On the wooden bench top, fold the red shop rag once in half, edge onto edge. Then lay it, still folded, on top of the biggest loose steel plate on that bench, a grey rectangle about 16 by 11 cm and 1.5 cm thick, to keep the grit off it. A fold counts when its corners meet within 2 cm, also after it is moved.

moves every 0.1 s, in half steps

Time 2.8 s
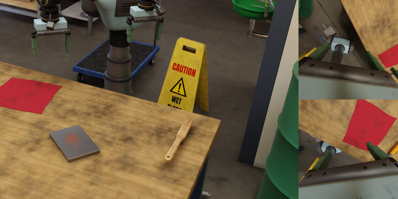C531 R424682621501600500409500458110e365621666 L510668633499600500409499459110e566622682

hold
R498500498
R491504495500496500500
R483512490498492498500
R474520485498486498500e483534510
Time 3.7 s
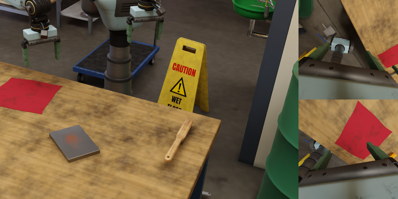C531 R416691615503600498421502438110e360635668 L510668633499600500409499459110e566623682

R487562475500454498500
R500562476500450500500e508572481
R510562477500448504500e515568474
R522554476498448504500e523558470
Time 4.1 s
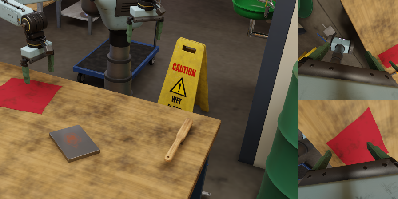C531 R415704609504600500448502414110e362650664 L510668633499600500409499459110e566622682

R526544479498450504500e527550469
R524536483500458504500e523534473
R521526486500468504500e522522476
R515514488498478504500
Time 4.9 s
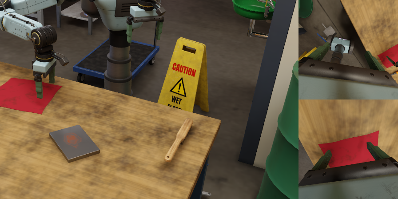C531 R421713605500600500483500401110e368659658 L510668633499600500409499459110e566623682

R502506500
R502516500
R502530502
R504538504
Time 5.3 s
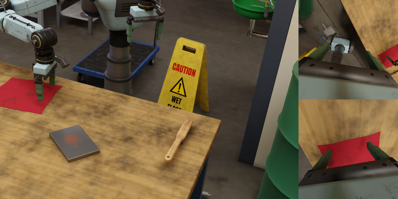C531 R421716605500600500483500402110e368660658 L510668633499600500409499459110e566623682

R504536502
R502528502
R500522500
R500516500
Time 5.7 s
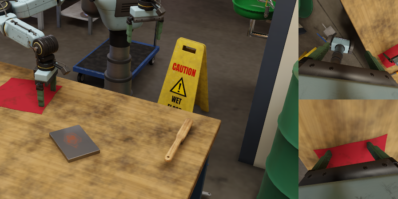C531 R422722605500600500482500402110e369662658 L510668633499600500409499459110e566623682

R500514502
hold
hold
R506514499500502502500
R516514498
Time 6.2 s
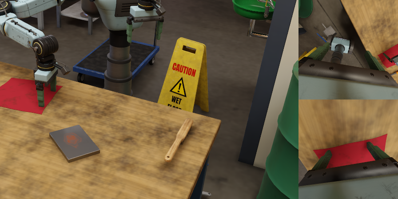C531 R422722605500600500482500402110e369663657 L510668633499600500409499459110e566623682

R531514493500504500500
R547514489500506500500
R559512488500506500500
R565512487500508502500
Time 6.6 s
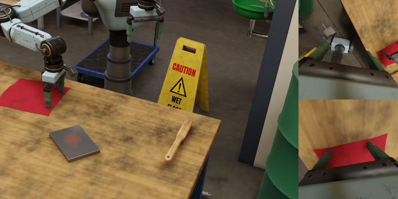C531 R431722603501600500478500402110e375669653 L510668633499600500409499459110e566623682

R567512485500508502500
R569512485500508500500
R569512485500508500500
R569512485500508500500
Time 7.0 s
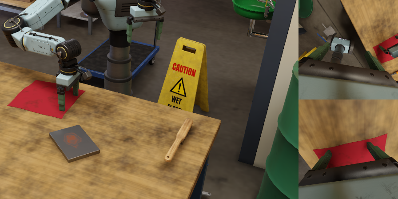C531 R445722600500600500472500404110e387675646 L510668633499600500409499459110e566623682

R569510485500508502500
R569510485500508502500
R569510485500510500500
R567510485500510500500
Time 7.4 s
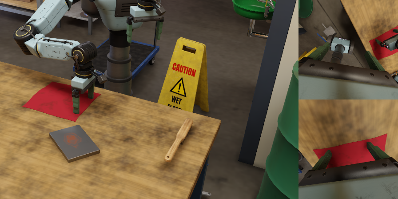C531 R459722596500600500466500406110e400679640 L510668633499600500409499459110e566623682

R567510485500508500500
R567510485500508502500
R569508487500508502500
R567508487500508500500
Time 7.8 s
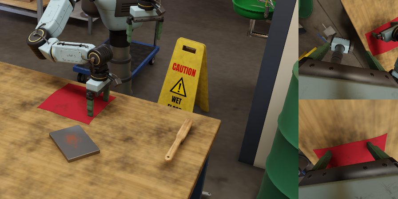C531 R474722593500600500461500408110e414680636 L510668633499600500409499459110e566623682

R561508486498508500500
R553508487498506500500
R539508492500504500500
R523508494
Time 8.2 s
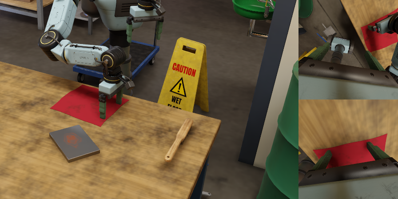C531 R485722591501600500456501410110e425680634 L510668633499600500409499459110e566623682

R512508497
hold
R500508500500502502500
hold
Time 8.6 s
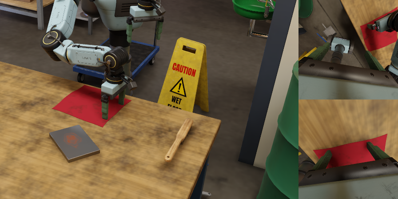C531 R486722590500600500456500410110e426680634 L510668633499600500409499459110e566623682

hold
R498496500 L496506496498504500497
R498482500498502500490 L491514495496508500488
R492470497498510500500 L481526494492514501500
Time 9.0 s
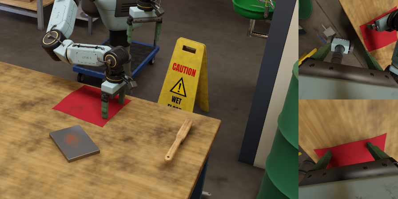C531 R486721590500600500455500411103e426679633 L510669632499600499408499462098e565623682

R483466494496524498474 L473538491488522499485
R473470489494542499500e476490498 L463552488484532500500
R464476484494556499467e470488499 L456564482482538500482
R458480482494562497500e462484498 L452572481480542500500
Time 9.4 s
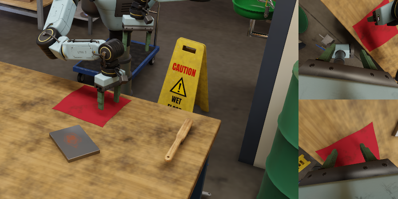C531 R481714588500600496432498427064e421677633 L502680630498599488402496483069e563629680

R456484482492564497471e460488502 L448574479476544500480
R454488483492566497500 L444574482476544500500
R456492484492568497500 L444572482476544502483
R456498482492568499500 L448570481478542502500
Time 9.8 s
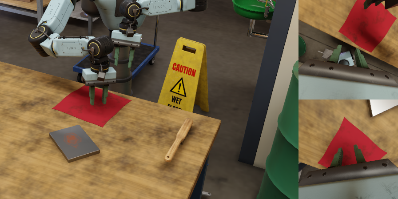C531 R471712585500600490405497468035e414676634 L490696625491596472401496516036e560638677

R456504482492566499500 L454562483480536500500
R454508485492566497500 L458554486486528499500e477530494
R454512485492564497500 L465546490490520501500e479522494
R460512486492558499500 L469542491492514501500
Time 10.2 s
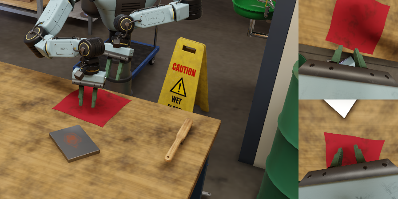C531 R461713581496599486401498516035e409679636 L481708622484592464407499538036e555645676

R467512487494550499500 L473538491492510501500
R477508492496534498500 L479528494496508500500
R483504496498522498500 L487518495498506500500
L494508497
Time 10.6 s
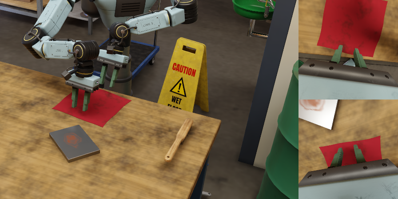C531 R456715579493599484410500543035e408680637 L476714621482591462410500544036e551649676

L498502500
hold
hold
R498510500 L498510498
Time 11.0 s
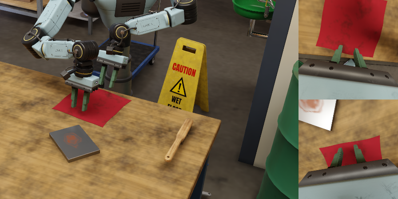C531 R456715579493599484410500544035e407680638 L476715621482591462410500544036e551649676

R496522500 L496522498
R494530501 L496530498
R494532501 L498532496
R496528500 L500530498
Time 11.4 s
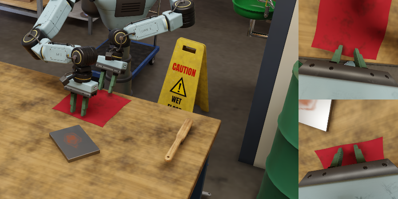C531 R455721579493599485410500544035e407682639 L475721620482591462410500544036e549653676

R498522500 L500522500
L500512500
R500510500 L500508500500500500497
hold
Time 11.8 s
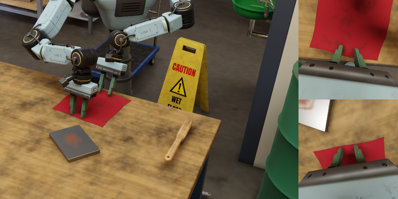C531 R454722579493598484410501544034e406683639 L475722620481590462410500544035e549654676

L500508500500500500496
hold
L502508500502500500503
hold
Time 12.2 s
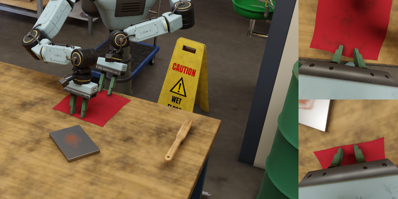C531 R454722579493598484410501544034e406683639 L475722621481590461410500544034e549654676

hold
R500512500500500502490 L502512498502500500490
R500514500500500502490 L502514498502500500490
R500512500502500502490 L500512500502500500490
